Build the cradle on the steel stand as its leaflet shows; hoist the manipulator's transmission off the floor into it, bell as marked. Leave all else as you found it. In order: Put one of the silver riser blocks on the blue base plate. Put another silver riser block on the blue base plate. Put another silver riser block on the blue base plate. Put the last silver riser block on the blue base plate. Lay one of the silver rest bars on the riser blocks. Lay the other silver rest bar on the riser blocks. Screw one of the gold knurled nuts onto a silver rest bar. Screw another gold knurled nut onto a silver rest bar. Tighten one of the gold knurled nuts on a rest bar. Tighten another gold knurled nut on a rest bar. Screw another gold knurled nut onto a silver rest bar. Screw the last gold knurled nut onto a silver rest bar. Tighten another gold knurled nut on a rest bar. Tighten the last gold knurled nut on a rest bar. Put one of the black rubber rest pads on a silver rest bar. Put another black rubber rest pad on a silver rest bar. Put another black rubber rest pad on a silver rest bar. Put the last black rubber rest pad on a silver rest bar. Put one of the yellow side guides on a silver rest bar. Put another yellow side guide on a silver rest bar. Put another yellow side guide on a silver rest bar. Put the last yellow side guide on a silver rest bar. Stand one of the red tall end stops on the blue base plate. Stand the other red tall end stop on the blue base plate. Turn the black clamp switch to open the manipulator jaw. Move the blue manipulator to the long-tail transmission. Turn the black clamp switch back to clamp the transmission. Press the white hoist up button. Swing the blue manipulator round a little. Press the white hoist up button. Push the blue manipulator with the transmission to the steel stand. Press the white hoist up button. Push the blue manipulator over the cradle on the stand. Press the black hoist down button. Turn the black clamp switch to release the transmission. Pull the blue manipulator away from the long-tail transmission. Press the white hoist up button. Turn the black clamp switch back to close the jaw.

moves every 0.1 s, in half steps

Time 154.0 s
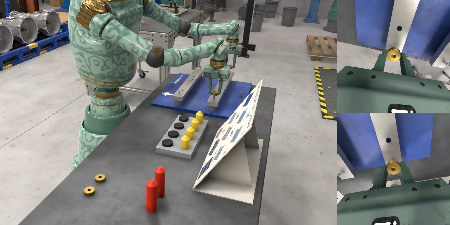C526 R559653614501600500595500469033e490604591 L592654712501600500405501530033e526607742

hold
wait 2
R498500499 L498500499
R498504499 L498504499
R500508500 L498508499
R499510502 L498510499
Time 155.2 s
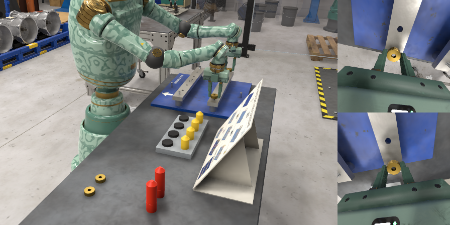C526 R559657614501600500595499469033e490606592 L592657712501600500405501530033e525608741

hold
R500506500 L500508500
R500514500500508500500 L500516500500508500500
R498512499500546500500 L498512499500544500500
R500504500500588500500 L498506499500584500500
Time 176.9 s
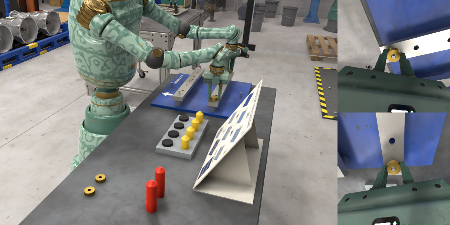C526 R559660614500600501597500474033e490606593 L592660712501600499421500439031e525609740

R500496500500610500500 L500498500500608500500
R500496500500608500500e500498500 L500498500500610500500
R500496500500608500500 L499498502500610500500
R500496500500610500500 L500498500500608500500
R500496500500608500500 L500498500501608498500
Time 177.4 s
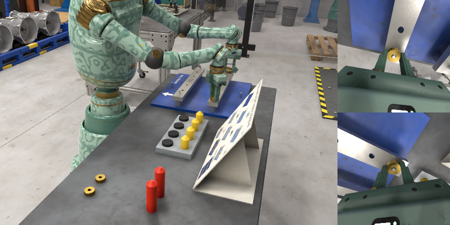C526 R559660614500600500526500403033e490607594 L592660712500600500408500538031e525608741

R500496500500608500500 L500498500501610498500
R500496500500608500500 L500498500500608500500
R500496500500610500500 L500498500500608500500
R500496500500608500500 L500498500501608498500
R500494500501608498500 L500496500501608498500
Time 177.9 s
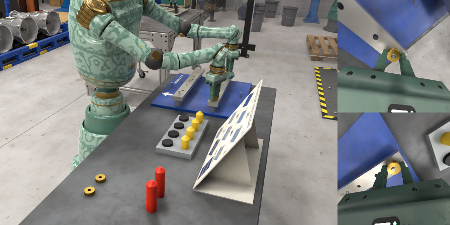C526 R559660614500600501429500430033e489608596 L592660712500600500488500599031e526607741

R500494500499608497500e498504499 L500496500501608498500
R500496500500608500500 L500496500500608500500
R499496502500602500500 L500496500500602500500
R500496500500560500500 L500496500501562498500
R500496500500520500500
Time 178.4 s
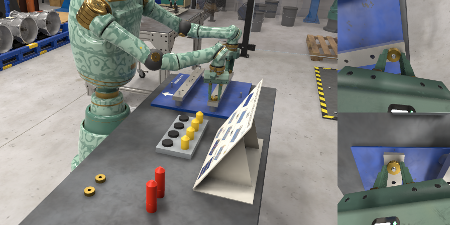C526 R559660614500600500401500511031e489610597 L592660712500600501569500572031e526607742

hold
hold
R500496500500498500514 L500496500500500500514
hold
hold
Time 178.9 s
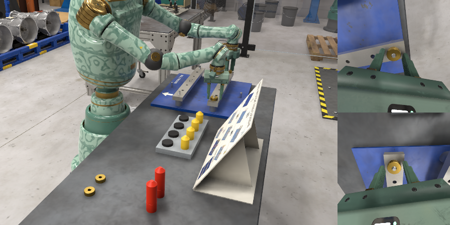C526 R560660614500600500401500512045e489609597 L592660712500600500570500571045e526607742

R497500501500500500500
R497500501500492500500 L497500501501492498500
R498500499500454500500 L498500499501456498500
R498498499500412500500 L500498500500420500500
R500498500500396500500 L500498500498404499500
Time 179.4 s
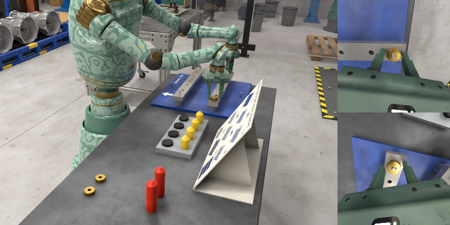C526 R559660614500600500403500477045e489609596 L592660712500600501543499590045e526607742

R500500500500394500500 L498498499500400500500
R499500502500392500500 L497500501500400500500
R498498499500392500500 L500498500500400500500
R498498499500392500500 L499498502500400500500
R500498500500392500500 L498498499500400500500
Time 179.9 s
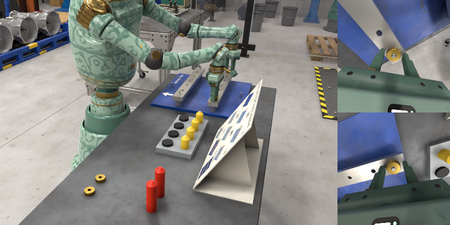C526 R559660614501600500471500404045e489608594 L592660712500600500450500587045e526608741

R500498500500392500500 L498500499500400500500
R498498499500394500500 L500498500500402500500
R498500499500392500500 L500498500500400500500
R499500502500392500500 L498498499500400500500
R499498502500392500500 L498500499500398500500
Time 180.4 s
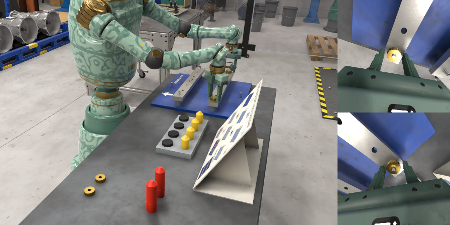C526 R559660614500600501568500427045e490607593 L592660712500600500400500508045e525608741

R498498499500392500500 L498498499500400500500
R498498499500390500500 L498498499500400500500e497508492
R500498500500392500500 L500498500500400500500
R500500500498392499500 L499500502500398500500
R498500499498390499500 L497500501500398500500
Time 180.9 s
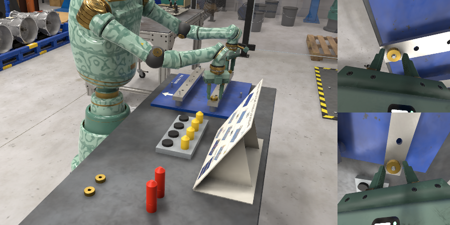C526 R560660614500600500598500522045e490606593 L592660712500600500437500422045e525610740

R498498499500390500500 L498498499500398500500
R500498500500394500500 L500498500500402500500
R500498500500392500500 L500498500500400500500
R498498499500392500500 L498498499500400500500
R498498499500394500500 L498498499500402500500
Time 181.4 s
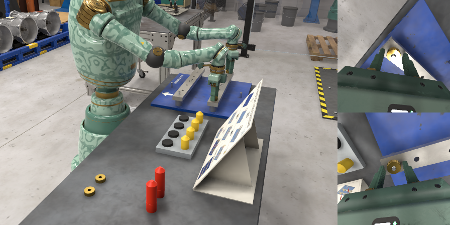C526 R559660614500600499529501596045e490605592 L592660712500600500530500405045e524610738

R500500500500394500500 L499500502500400500500
R499500502500392500500 L499500502500400500500
R499498502500398500500 L498498499501400498500
R500498500500440500500 L498498499501400498500
R498498499500480500500 L498500499498406499500
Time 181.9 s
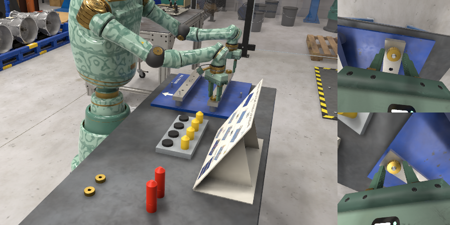C526 R560660614501600499444501583045e490604591 L592660712501600500595500470045e524612737

L500498500498442499500
L500498500500482500500
hold
R500500500500500500460 L500498500500500500460
R500500500500500500460 L499498502500500500460
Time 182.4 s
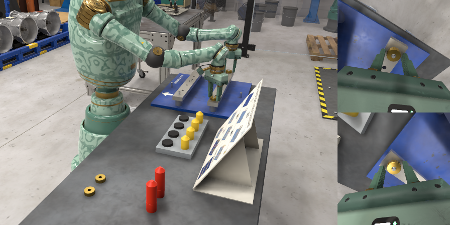C526 R559660614500600499443501582043e490605591 L592660712500600500600500496031e524612736

R500498500500500500460 L500498500500500500469
R500498500500500500490
R500498500500508500490 L500498500500508500500
R500498500500546500490 L500498500500548500500
R500498500500588500500 L500498500500588500500
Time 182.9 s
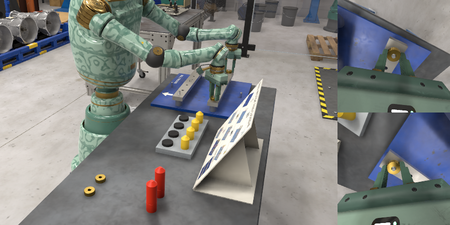C526 R559660614500600499456501590031e490605591 L592660712500600500598500480031e524612737

R500498500500606500500 L500498500501606498500
R500498500500608500500e501496498 L500498500501608498500
R500498500501608498500 L500498500500608500500
R500498500501608498500 L500498500500608500500
R500498500500608500500 L500498500500608500500
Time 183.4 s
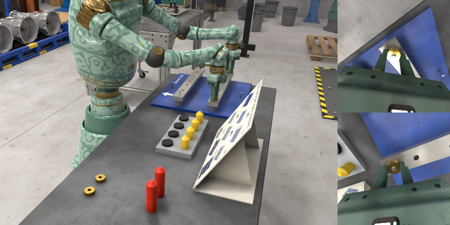C526 R559660614500600500555500583031e490605592 L592660712500600500533500406031e524611738

R500498500500608500500 L500498500500608500500
R500496500500610500500 L500498500500608500500
R500496500500608500500 L500498500500606500500
R500496500500606500500 L500498500500608500500
R500496500500606500500 L500498500500608500500
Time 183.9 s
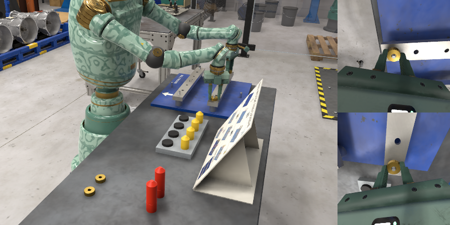C526 R559660614500600500600500494031e490606593 L592660712500600500435500424031e525610740

R500496500500608500500 L500498500500608500500
R500496500500608500500 L500498500500608500500
R500496500500608500500 L500498500500608500500
R500496500500608500500e501500498 L500498500500608500500
R500496500500608500500 L500496500500608500500
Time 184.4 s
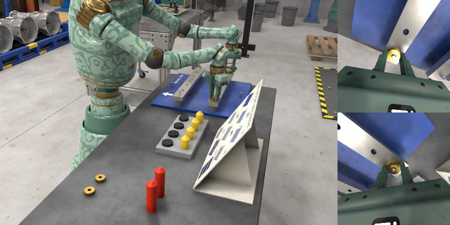C526 R559660614500600501544501410031e490607593 L592660712500600500402500519031e525609741

R500496500500606500500 L500496500500606500500
R500496500500610500500 L500496500500610500500
R500496500500610500500 L500496500500610500500
R500496500500606500500 L500496500500606500500
R500496500500608500500 L500496500500608500500
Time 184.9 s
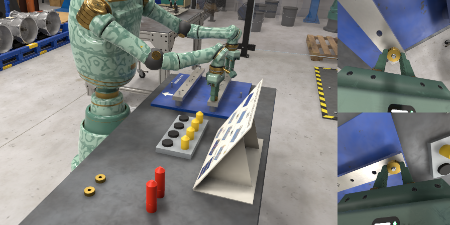C526 R559660614501600501445501416031e489608594 L592660712500600500467500594031e525608741

R500496500500608500500 L500496500500608500500
R500494500500608500500 L500496500500608500500
R500494500500606500500e500498504 L500496500500608500500
R500494500500600500500 L500496500500602500500
R500494500500562500500 L500496500500560500500
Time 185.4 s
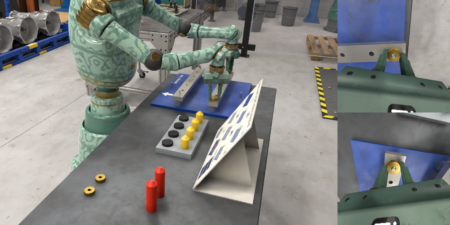C526 R559660614501600500400501503031e489609596 L592660712500600500563500577031e526607742

R500494500500522500500 L500496500500520500500
hold
hold
R500494500500500500514 L500496500500500500514
hold
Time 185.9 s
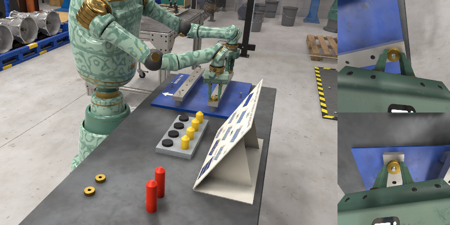C526 R559660614501600500401501513040e489610597 L592660712501600500570500571043e526607742

hold
hold
R498500499500492500500 L497500501500492500500
R498500499500452500500 L497500501500456500500
R498500499500412500500 L497498501500418500500
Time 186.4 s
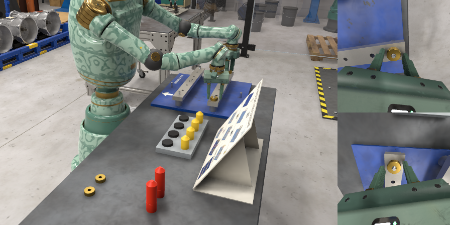C526 R560660614501600500400501496045e489609596 L592660712500600500559500581045e526607742

R499500502500396500500 L498498499500402500500
R499500502500392500500 L500498500500400500500
R498498499500392500500 L500498500500400500500
R498498499498392499500 L498498499500400500500
R500498500498392499500 L498500499500400500500
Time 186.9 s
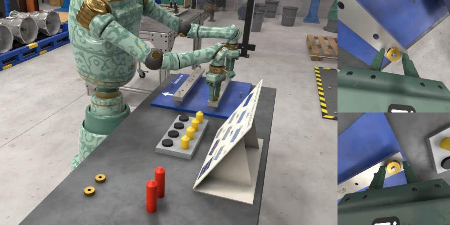C526 R559660614501600500452501412045e489608594 L592660712500600500468500595045e525608742

R500498500499392502500 L499498502500400500500
R498498499499392502500 L499498502500400500500
R498500499500390500500 L498498499500398500500
R498498499500394500500 L499498497500400500500
R499498502500394500500 L498498499500400500500
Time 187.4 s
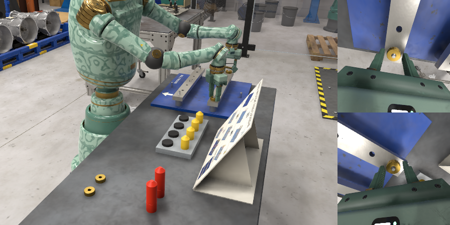C526 R559660614500600500552500414045e490607593 L592660712501600500403501526045e525608741

R499498502500392500500 L498500499500400500500
R498498499500390500500 L500500500499400502500
R498498499500394500500 L500498500499400502500
R500500500500394500500 L497498501500400500500
R500500500500392500500 L497498501500402500500
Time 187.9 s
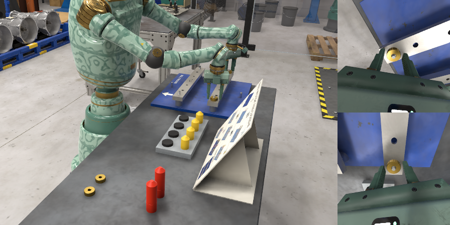C526 R559660614500600500600500502045e490606593 L592660712500600500424500435045e525609740

R498498499500392500500 L499498502500400500500
R498498499500392500500 L500500500500398500500e497508492
R500498500501392498500 L498500499500398500500
R500500500501392498500 L498498499500400500500
R500498500498392499500 L500498500500402500500
